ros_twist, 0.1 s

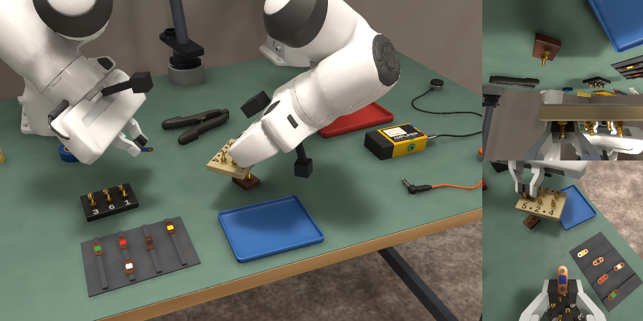R 475 -307 135, 45 49 -75, 75 -66 1, 11. L 535 -136 117, -65 -41 -64, 54 -84 -1, 5. Camera 1119 -486 529, -72 42 -56, 52 85 -2

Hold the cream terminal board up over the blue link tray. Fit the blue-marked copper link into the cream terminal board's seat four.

right_twist: {linear: {x: 0.123, y: 0.163, z: 0.004}, angular: {x: 0.00, y: 0.00, z: -0.16}}
right_gripper: {position: 0.007}
left_twist: {linear: {x: -0.040, y: -0.078, z: 0.005}, angular: {x: 0.01, y: -0.01, z: 0.58}}
left_gripper: {position: 0.000}
